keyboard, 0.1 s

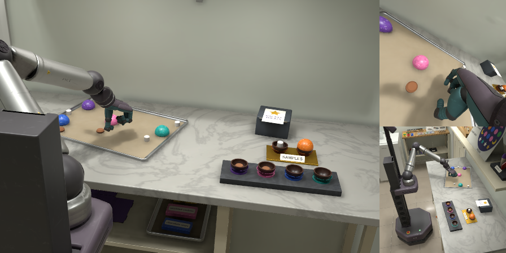R -226 724 1422, 1 100 0, 62 0 78, 23, tips 16 20 107, 16 74 108, 6 44 74, -10 40 66, -21 39 60. Base. Camera 763, 2 45 90, 100 -4 0

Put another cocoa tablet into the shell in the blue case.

> a17 f4 w8 x1
